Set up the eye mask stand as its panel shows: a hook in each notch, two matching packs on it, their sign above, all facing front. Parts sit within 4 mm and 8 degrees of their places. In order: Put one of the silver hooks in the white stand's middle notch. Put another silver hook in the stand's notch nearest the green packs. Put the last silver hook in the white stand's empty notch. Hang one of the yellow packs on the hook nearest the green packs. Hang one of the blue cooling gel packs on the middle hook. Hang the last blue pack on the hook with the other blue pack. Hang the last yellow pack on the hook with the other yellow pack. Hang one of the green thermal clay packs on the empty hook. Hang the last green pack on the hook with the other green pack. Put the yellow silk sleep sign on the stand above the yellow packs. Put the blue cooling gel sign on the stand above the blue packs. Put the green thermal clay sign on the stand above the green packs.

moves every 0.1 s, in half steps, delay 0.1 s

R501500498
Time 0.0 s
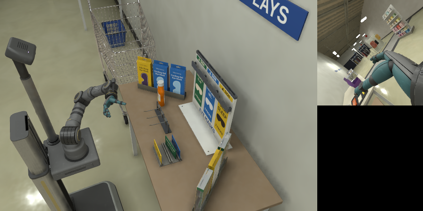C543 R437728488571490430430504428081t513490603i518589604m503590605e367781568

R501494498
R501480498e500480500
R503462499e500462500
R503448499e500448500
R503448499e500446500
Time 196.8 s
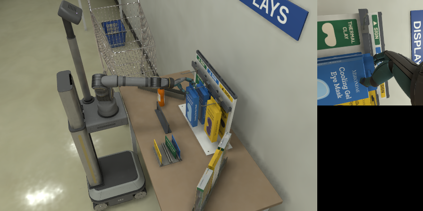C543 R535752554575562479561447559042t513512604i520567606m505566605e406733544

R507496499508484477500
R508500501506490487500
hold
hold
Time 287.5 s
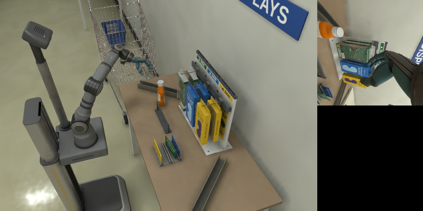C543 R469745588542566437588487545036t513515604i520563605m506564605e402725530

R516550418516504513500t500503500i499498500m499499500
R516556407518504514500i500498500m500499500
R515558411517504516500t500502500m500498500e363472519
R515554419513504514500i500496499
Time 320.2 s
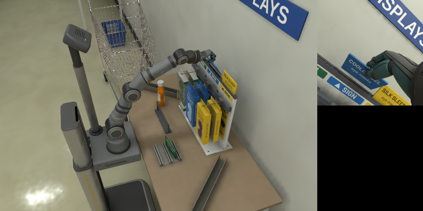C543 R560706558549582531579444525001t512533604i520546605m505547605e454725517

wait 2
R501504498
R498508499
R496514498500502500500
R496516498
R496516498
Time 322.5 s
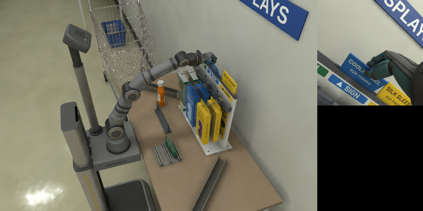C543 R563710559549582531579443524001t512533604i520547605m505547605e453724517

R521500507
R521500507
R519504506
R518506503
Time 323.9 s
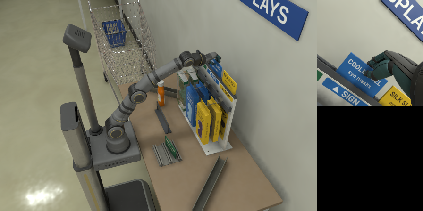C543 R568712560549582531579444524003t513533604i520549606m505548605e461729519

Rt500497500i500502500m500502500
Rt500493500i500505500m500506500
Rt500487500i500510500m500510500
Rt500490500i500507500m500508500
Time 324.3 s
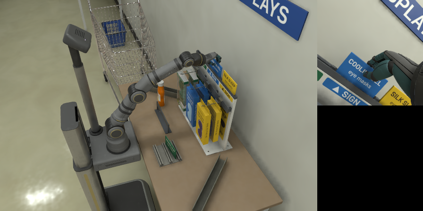C543 R568712561549581531579443524009t513529604i520552606m505551605e461729519

Rt500494500
hold
hold
hold
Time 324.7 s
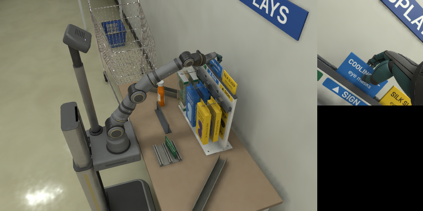C543 R568712561549581531579443524026t513520604i520559606m505559606e461729519

hold
hold
hold
R501498498
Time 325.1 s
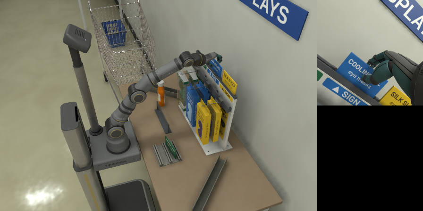C543 R568712561549581531579443524026t513520604i520559606m505559606e461729519

R501496498501498498500
R501492498502498494500
R499486497504500491500
R499482497504500486500
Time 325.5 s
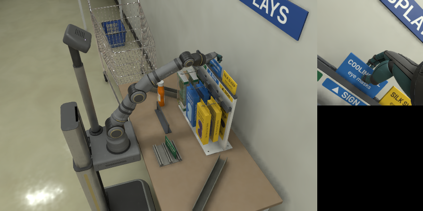C543 R568712561550581532578443524026t513520604i520559606m505559606e461729519

R499478497506500481500
R494474498508500477500
R483474493507500479500
R466478488505500483500
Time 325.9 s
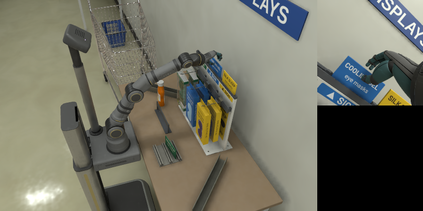C543 R568708561557575534573435522026t513520604i520559606m505559606e457726517

R445486481503500493500
R431494474502500501500t500503500i500495500m500497500
R417502466502498512500t500502500i499497500m500498500
R411512459503494519500t501506499i499495499m500496499
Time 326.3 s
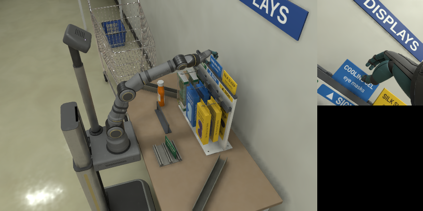C543 R561705558562570536568430521025t513520604i520558606m505558606e446721514

R407524449508490527500t500504500m500497500
R405536442512486533500t500503499i500497499m500498499
R406542435516484539500t500499500i500499500m500499500
R409548432519482541500t499500500
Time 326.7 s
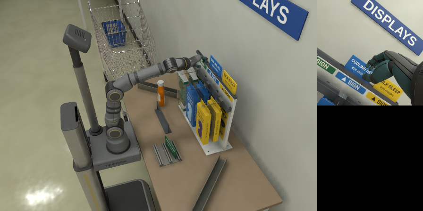C543 R546709551551576541575438521016t513525604i520553605m505554605e432718510

R411550433520482544500t500504500i500499500m500497500
R416554433520482544500t500499500i500501500m501500500
R421560435520482544500t501503499i500498499m500498499
R429568437521480542500t500499500i500501500m500501500
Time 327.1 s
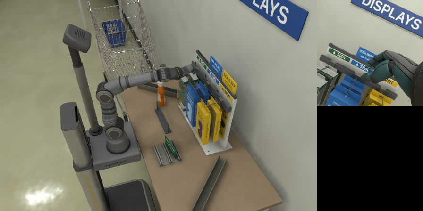C543 R530717541529580553585453523014t513526604i520553605m505553605e422718508

R443580440521480542500t500499501
R456592446519480541500
R469608450515484537500
R478622451510486533500
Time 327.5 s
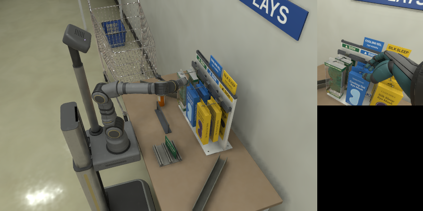C543 R519729532505576564591471528016t513525604i520553605m505553605e419718507

R481630453503488523500
R481632453497490518500
R480632454493492512500
R480630454491492511500
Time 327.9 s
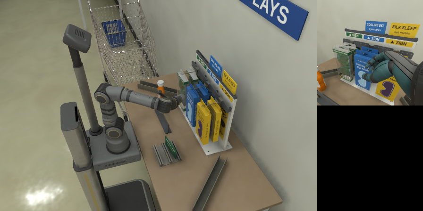C543 R515749524489573567593483534016t513525605i520554605m505554605e422718506

R480630454490494509500
R480632454488494508500
R480632454488494508500
R480632454488492508500
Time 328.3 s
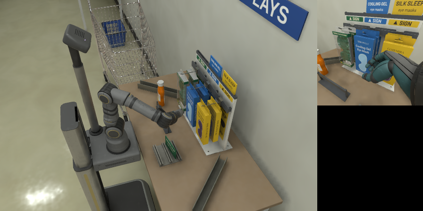C543 R511770517483576563592490538016t513525605i520554605m505554605e428718506

R480630454489492506500
R482628455489494506500
R483620458489494506500
R485604463491496507500
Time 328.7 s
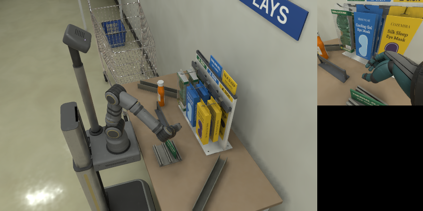C543 R508792509478579557591495542016t513525605i520554605m505554605e438719504

R488580473493496506500
R491554481
R496530489496498500500
hold
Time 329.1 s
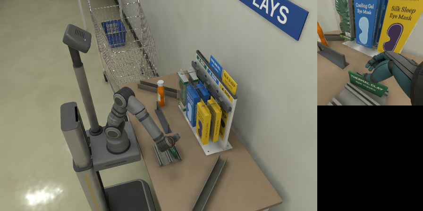C543 R505806504474580554590500544016t513525605i520554605m505554605e447722502

hold
hold
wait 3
R502508501
R502520501
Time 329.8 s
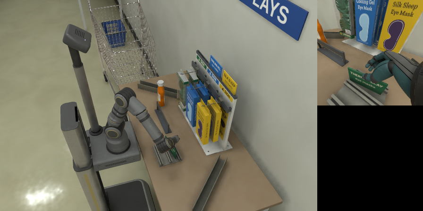C543 R505808503474581552590500544016t513525605i520554605m505554605e448722502

R504534502502500501500
R504544502
R502542501
R502534501t500504500i500499501m500498501
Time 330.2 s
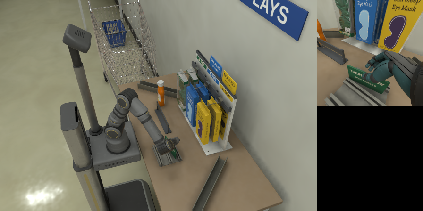C543 R505812504474581553590500544016t513525605i520554605m505554605e451723502

R501522498t500506500i500497501m500496501
R501512498i500496500m500495500
Rt500506500i500494500m500494500
R500502500t500505500i500494500m500494500
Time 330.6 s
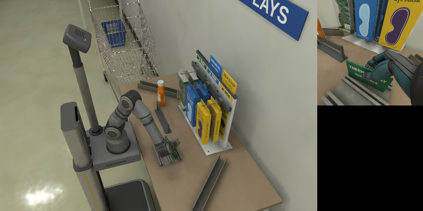C543 R505817504474580553590500544009t513529605i520551606m505550606e455725501

Rt500505500i500494500m500495500
Ri500493499m500498499
Rt500505498i500498499m500498498
Rt501509496i499497498m500496497
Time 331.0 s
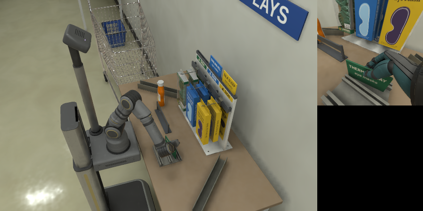C543 R505817504474581553590500544002t513532605i520546606m505546606e455725501

Rt501510496m500496498
Ri499496498m500495498
hold
hold
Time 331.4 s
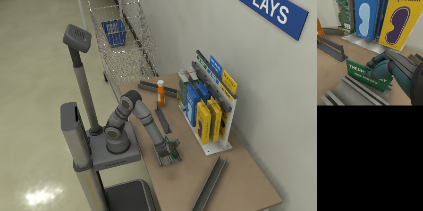C543 R505817504474581553590500544000t513533604i520546605m506546605e455725501

R502488501
R502474501
R503452499
R501432498
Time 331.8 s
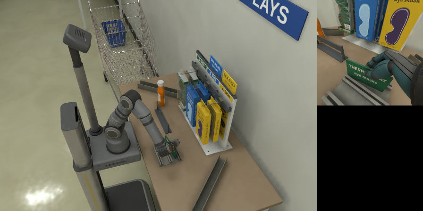C543 R505816504474581553590500544000t513533604i520546605m506546605e454725501

R501416503
R502404510501500498500
R508394527502500496500
R511386544503502493500
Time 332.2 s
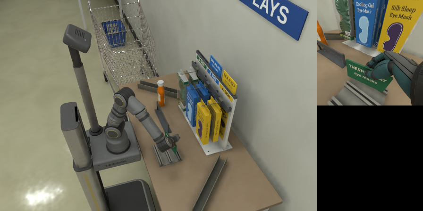C543 R505804504474581553590500544000t513533604i520546605m506546605e445721503

R515380561505502489500
R518376569506504487500
R519376572506504487500
R518376573506504487500
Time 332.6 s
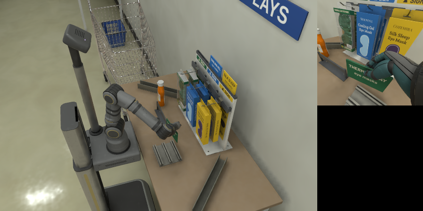C543 R508785512479581554590495543000t513533604i520546605m506546605e432718505

R518376573506502487500
R518376573506502487500
R519376572506504487500
R518376573506504487500
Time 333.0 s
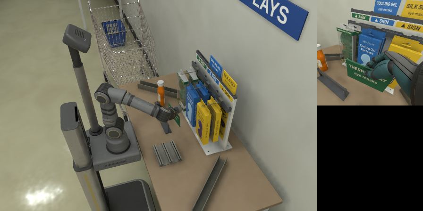C543 R511765524486581557590487541000t513533604i520546605m506546605e422718506

R518376573506504487500
R520376574506502485500
R523380578508502486500
R526384581508504486500
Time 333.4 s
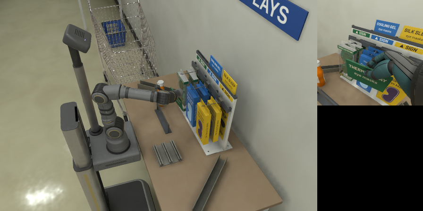C543 R514745536492581559590480539000t513533604i520546605m506546605e418718507

R529392589509504484500
R532400597508504482500
R537410605509504480500
R541420612511506481500
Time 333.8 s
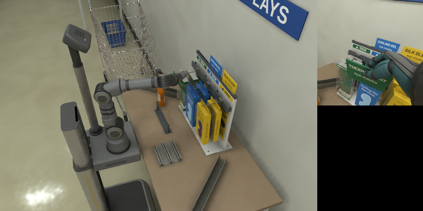C543 R519727550500579562588471537000t513533604i520546605m506546605e421718508

R546430616511506479500
R549438619511506479500
R551444618511506479500
R555450615511506479500
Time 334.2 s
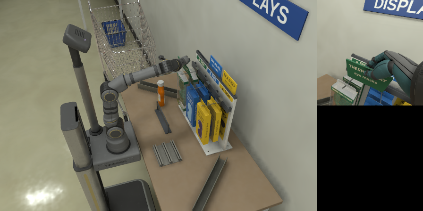C543 R526715569511575565585459532000t513533604i520546605m506546605e428718510

R562460603511506481500
R570470589509504484500
R577482568506504487500
R578490551505502489500
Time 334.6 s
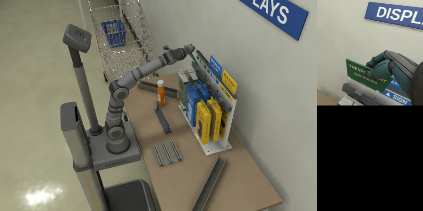C543 R535707586520570569582449528000t513533604i520546605m506546605e441720515

R568496534
R552500520
R531500509
R516500503
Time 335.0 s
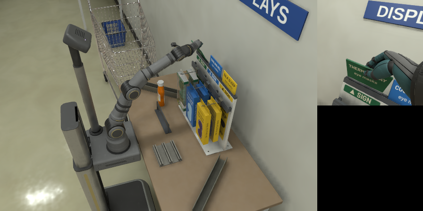C543 R547706594524568570579445526000t513533604i520546605m506546605e454725521

hold
hold
hold
Rt502510497i499496499
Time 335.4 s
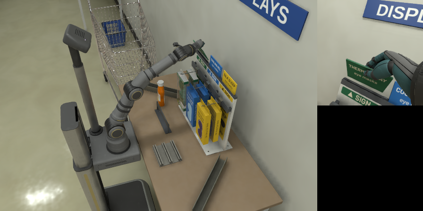C543 R549706594524567570579445526000t513533604i520546605m506546605e456727522

hold
hold
R499502497501502498500
R499506497
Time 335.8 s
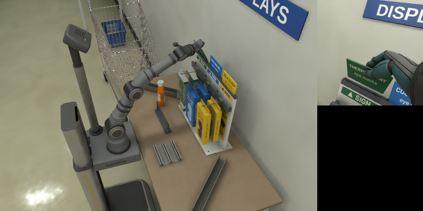C543 R549706594524567570579445526000t514534605i520547606m506546605e456727522

R497510497499504497500
R496514498
R498516499
R500516500
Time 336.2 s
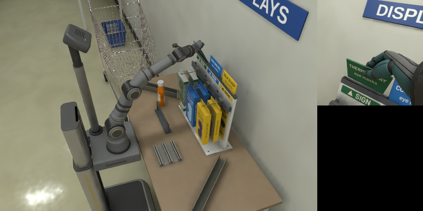C543 R548708594526567569579444525000t514534605i520547606m506546605e454725521

R501512498
R501510498
R501510498
R503508499
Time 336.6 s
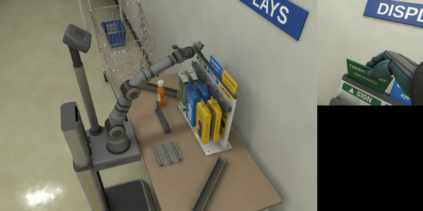C543 R548710594526567569579444525000t514534605i520547606m506546605e452724520

R503506499
R503506499
hold
hold
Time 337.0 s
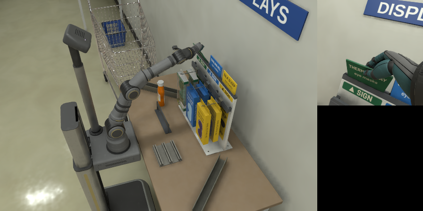C543 R548711594526567569579444525000t514533605i520547606m506546605e452724520

Rt500509497
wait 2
R503500497502498501500
R506498496504498500500
R512498498
